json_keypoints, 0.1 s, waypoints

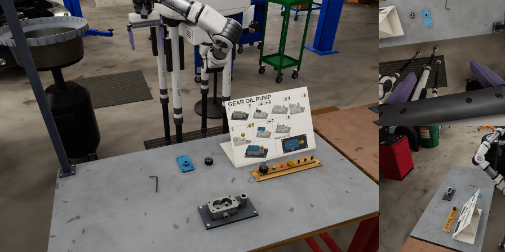R 337 -344 520, 0 0 -100, 0 -100 0, 110. Base. Camera 1452 -618 872, -78 31 -55, 39 92 -3
{"arm": {"points": [336.8, -343.5, 640.2, 336.9, -278.5, 520.2, 336.8, -408.5, 520.2]}, "base": [0.0, 0.0, 0.000]}

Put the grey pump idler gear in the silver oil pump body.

{"arm": {"points": [353.9, -352.2, 616.7, 346.3, -288.3, 496.3, 364.8, -417.0, 497.1]}, "base": [0.1, 0.4, 0.000]}
